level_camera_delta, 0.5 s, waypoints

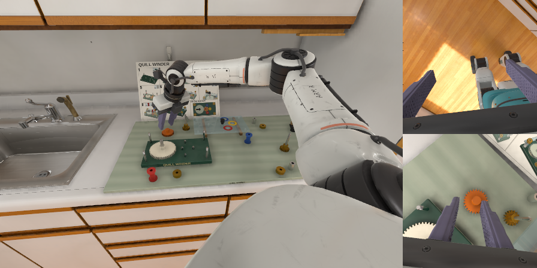R -150 365 596, -31 89 33, 73 0 68, 38. L -314 199 -83, 0 100 0, 62 0 78, 128. Base. Head -51 35. Camera 443, 0 57 82, 100 0 0

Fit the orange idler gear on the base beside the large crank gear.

R496509526498499498500 L500500500
